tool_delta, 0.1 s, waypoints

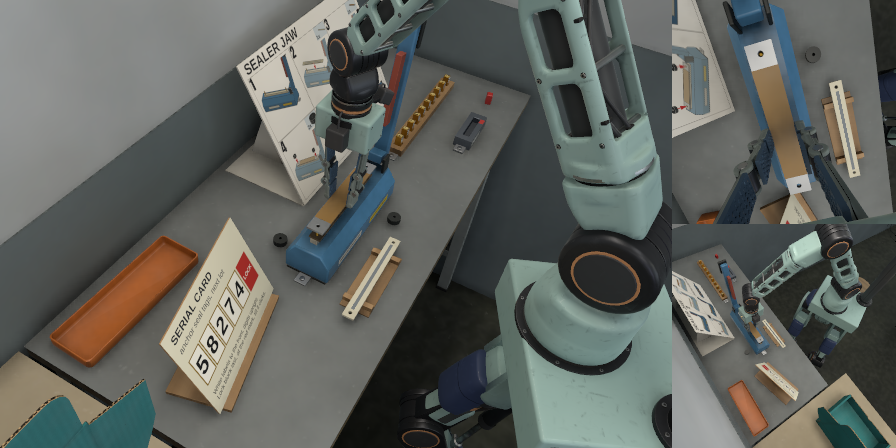R 68 721 767, 0 100 1, 88 0 -48, 31. Base. Camera 841, 6 72 69, 100 -8 0

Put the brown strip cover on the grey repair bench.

R515517468500500499490 B500500500
